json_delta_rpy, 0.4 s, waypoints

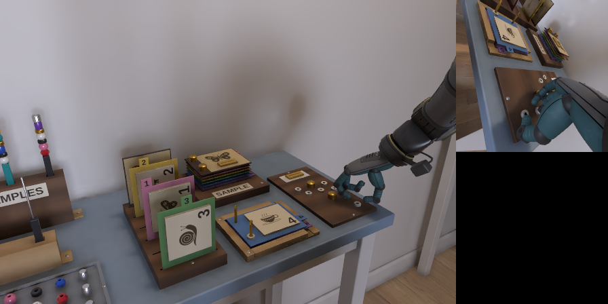R 416 -281 18, 0 0 -100, 88 47 0, 13, tips 14 22 90, 15 57 92, 5 37 62. Base. Camera 48 268 399, 77 -50 -40, -55 -84 -2

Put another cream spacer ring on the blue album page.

{"arm": {"position": {"x": 0.0, "y": 0.0, "z": -14.0}, "rotation": {"roll": -0.1, "pitch": 0.0, "yaw": -0.1}, "thumb": {"thumb_x": 0.0, "thumb_y": 1.0, "thumb_z": 0.0}, "index": {"index_x": 0.1, "index_y": -0.8, "index_z": -0.1}, "middle": {"middle_x": 0.0, "middle_y": -0.2, "middle_z": -0.4}}, "base": {"forward": 0.2, "left": -0.7, "turn_left": 0.0}}
